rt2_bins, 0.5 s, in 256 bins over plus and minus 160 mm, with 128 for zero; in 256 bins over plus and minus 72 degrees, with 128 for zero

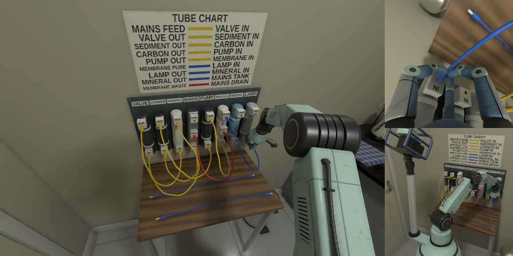R 622 -226 967, 28 1 -96, -9 100 -2, 1, tips 0 -12 133, 3 4 134, -6 6 133. Base. Head -8 36. Camera 57 198 1547, 80 -11 -59, -14 -99 0

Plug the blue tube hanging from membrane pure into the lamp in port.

0 139 128 128 128 128 128 192 128 136 117 121 124 108 136 123 110 128 128 128 128 128
